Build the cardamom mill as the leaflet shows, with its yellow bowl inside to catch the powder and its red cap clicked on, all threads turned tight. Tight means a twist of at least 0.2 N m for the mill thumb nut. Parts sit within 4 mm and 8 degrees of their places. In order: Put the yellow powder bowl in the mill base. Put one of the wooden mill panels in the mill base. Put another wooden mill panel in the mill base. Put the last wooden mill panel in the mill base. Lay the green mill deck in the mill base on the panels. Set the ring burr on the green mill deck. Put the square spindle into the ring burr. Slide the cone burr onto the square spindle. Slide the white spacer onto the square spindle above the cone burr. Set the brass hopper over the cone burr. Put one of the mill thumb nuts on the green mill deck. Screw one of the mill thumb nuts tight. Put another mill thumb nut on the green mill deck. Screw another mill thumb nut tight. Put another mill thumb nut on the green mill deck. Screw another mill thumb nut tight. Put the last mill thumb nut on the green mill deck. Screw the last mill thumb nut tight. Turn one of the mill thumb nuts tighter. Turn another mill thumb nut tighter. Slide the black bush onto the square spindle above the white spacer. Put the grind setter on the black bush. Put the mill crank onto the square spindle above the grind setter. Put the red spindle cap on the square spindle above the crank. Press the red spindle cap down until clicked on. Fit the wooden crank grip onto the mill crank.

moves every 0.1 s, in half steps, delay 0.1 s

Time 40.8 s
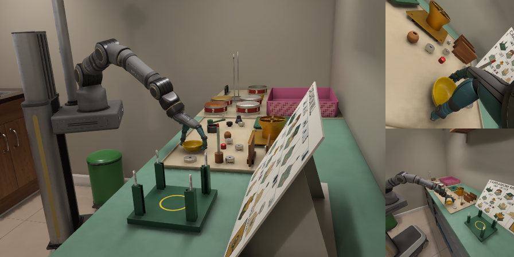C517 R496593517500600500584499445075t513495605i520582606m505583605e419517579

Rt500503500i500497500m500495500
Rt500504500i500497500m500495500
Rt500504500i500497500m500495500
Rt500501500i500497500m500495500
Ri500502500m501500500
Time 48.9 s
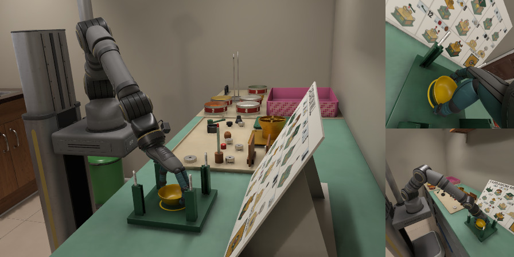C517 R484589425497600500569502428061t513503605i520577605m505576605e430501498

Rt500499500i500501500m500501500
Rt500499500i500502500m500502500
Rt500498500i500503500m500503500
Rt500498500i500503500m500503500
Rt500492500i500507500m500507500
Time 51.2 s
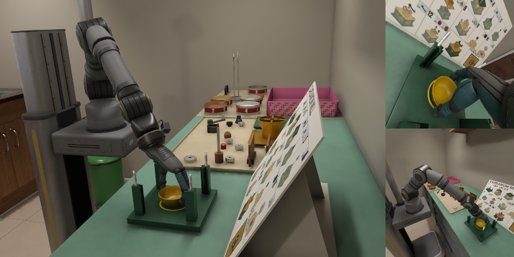C517 R484589425497600500569502428062t512502605i520576606m505576605e430501498

hold
hold
R501498497
R502496495
R502498495
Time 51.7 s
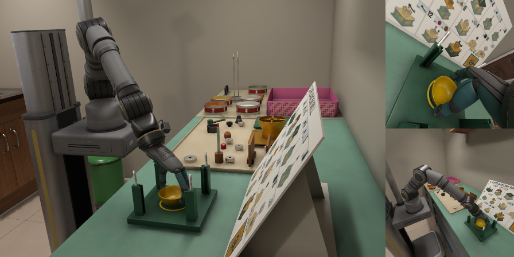C517 R484589424497600500569502428061t513502605i520576606m505576605e430501498

R500500496
R501502497
hold
hold
hold
Rt500509500i500495500m500496500
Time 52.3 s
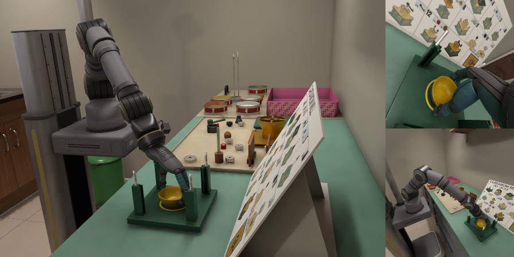C517 R484589424497600500569502428061t513502605i520576606m505576605e430501498

Rt500503500i500498500m500499500
Rt500499500i500501500m500501500
Rt500499500i500502500m500501500
Rt500498500i500502500m500502500
Rt500498500i500502500m500503500
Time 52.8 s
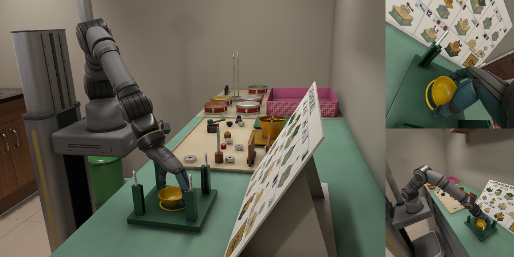C517 R484589424497600500569502428065t513500604i520578606m505577605e430501498

Rt500495500i500506500m500507500
Rt500494500i500506500m500507500
Rt500496500
Ri500502500
Rm500501500
hold
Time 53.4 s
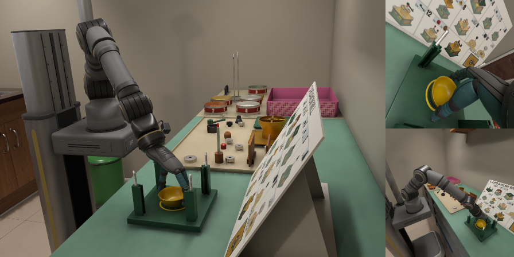C517 R484589424497600500569502428079t512493604i520585606m505585605e430501498

hold
R500486500
R500472500
R501452502500498500500
R502438504t500504500i500499500m500497500
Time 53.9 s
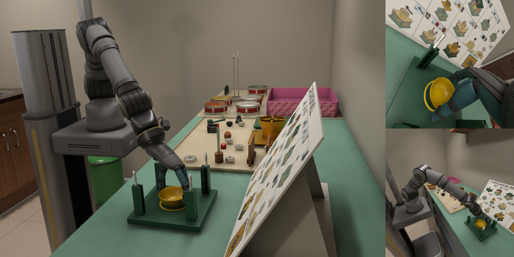C517 R484586424497600500569502428079t512493604i520586606m505585605e430501498

R510422511499496498500t500509500i500494500m500491500
R517410521499492498500t500512500i500490500m500488500
R530410537499488498500t500511500i500490499m500488500
R541420551499486498500t500512500i500490499m500488500
R556436568499484498500t500513500i500490500m500488500
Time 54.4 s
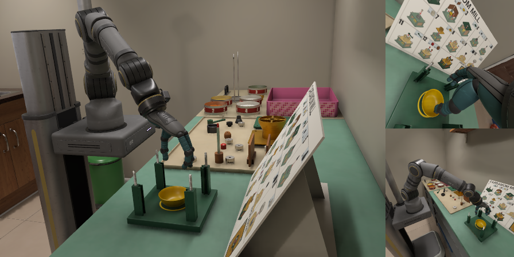C517 R488568428498600499573501432055t513506605i520574605m505572605e429493505

R566450579499482498500t500512500i500487500m500488500
R574464590499480498500t500510500i500488500m500490500
R579476595498480496500t500503500i500495500m500495500
R580488597498480496500t500503500i500495500m500497500
R581496598498480496500i500499500
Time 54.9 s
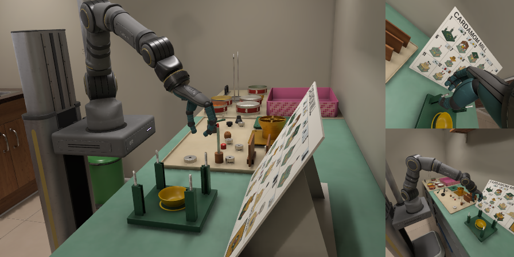C517 R502559445500600498581499442027t512520605i520560605m505558605e430487515

R580504597501478497500t501506498i499496499m500497499
R580510597501478497500t500501500i500499500m500499500
R579516595501480497500t500505499i500497500m500497499
R579522595498480496500t500499501i500500501m500501501
R577532591500480496500
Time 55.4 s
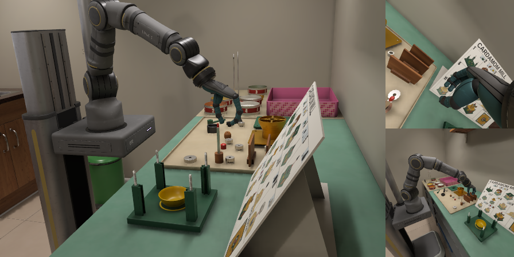C517 R522560470503600498590496457019t513524604i520556605m505555605e435485520

R573540587500480496500
R562544574500482496500t500499500
R551542562499486498500
R536536545499488498500
R524530530499492498500
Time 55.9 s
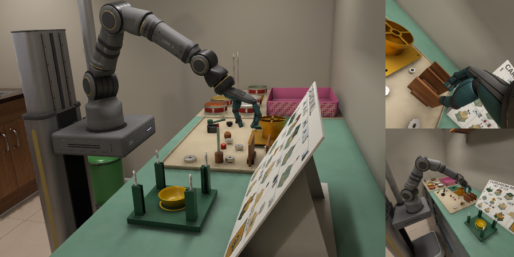C517 R537569488506600498595494471022t513522605i520557606m505557606e443489521

R512518514
R504508504502498499500
hold
hold
hold
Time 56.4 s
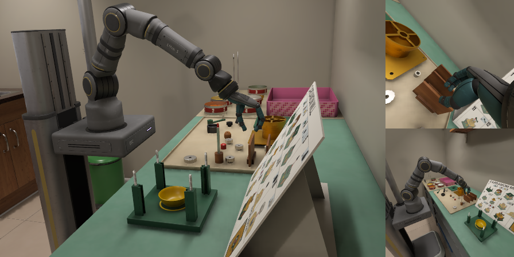C517 R539572491507600498596493474022t513522604i520557606m505557606e446490520

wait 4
R499500498
hold
hold
hold
R502510499
R503522496
R504536496
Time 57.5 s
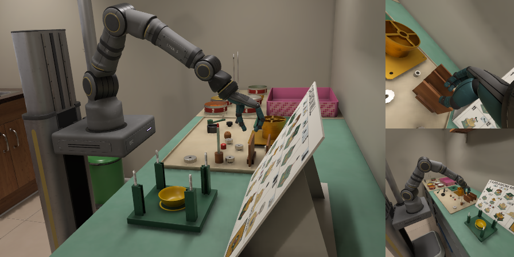C517 R539573491507600498596493474022t513522604i520557606m505557606e446491520

R504544496500502500500
R503548496
R499548498
R500542500
R500532500
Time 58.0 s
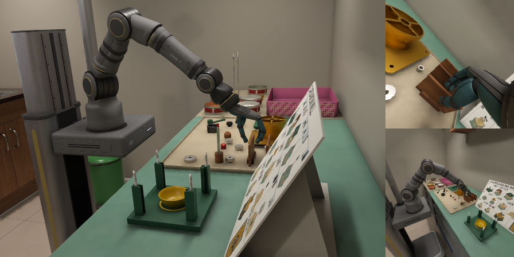C517 R540581490507600498596493473022t513522604i520557606m505557606e450494517

R500520500
hold
hold
Rt500503500i500495500m500496500
Rt500505500i500493500m500494500
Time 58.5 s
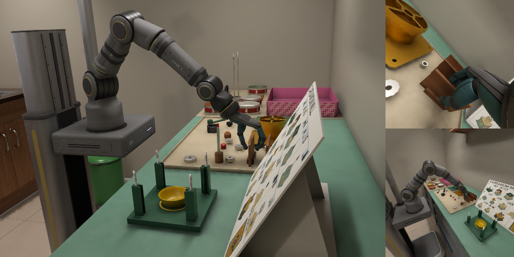C517 R540587490507600498596493473022t513522604i520557606m505557606e451496516

Rt500505500i500493499m500494499
Rt500505500i500493499m500494499
Rt500504500i500494500m500494500
Rt500504500i500495500
Rt500505500i500495500m500495500
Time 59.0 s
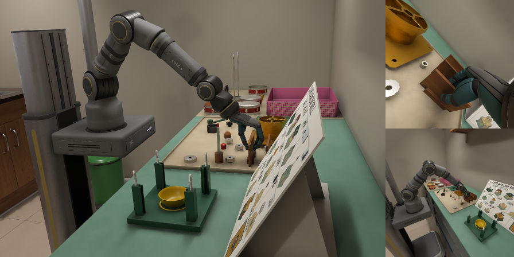C517 R540587490507600498596493473007t513528605i520548605m505549605e451496516

Rt500503500i500495500m500495500
Rt501516494i498492497m499493496
Rt504531484i496485492m499486491
Rt506540472i494480487m498481486
Rt507538474i495479488
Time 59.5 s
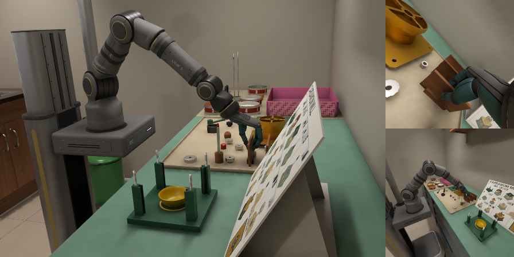C517 R540587490507600498596493473001t513531605i520544606m505545606e451496516

Rt507538474i496477488m499480487
hold
hold
hold
R499486498
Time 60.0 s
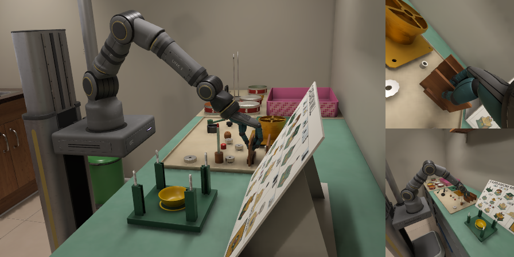C517 R540587490507600498596493473000t513533604i520544606m506545605e451496516

R498472496
R493456486
R485446474
R474436457
R467430443
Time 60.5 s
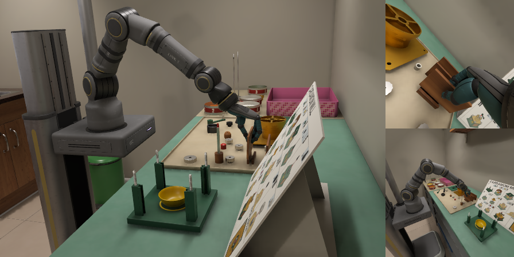C517 R538579487507600498596493473000t513533604i520544606m506545605e448494517

R457432423
R451438411
R444444401
R443448399
R441452395
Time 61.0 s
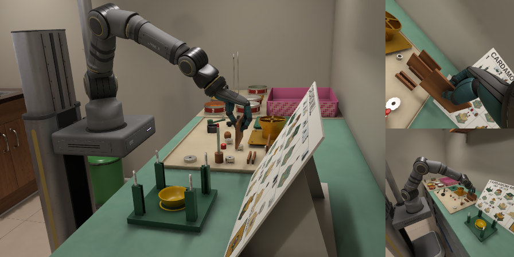C517 R527565468507600498596493473000t513533604i520544606m506545605e437491511

R441454395
R439458396e468522462
R439460396
R438464395500502500500
R440468394
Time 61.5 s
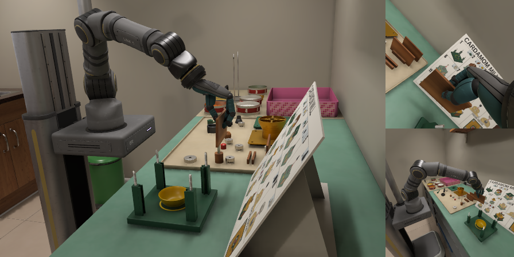C517 R514554444507600498596493473000t513533604i520544606m506545605e429495503

R444482403
R450496413
R461510430
R470516444
R481522462
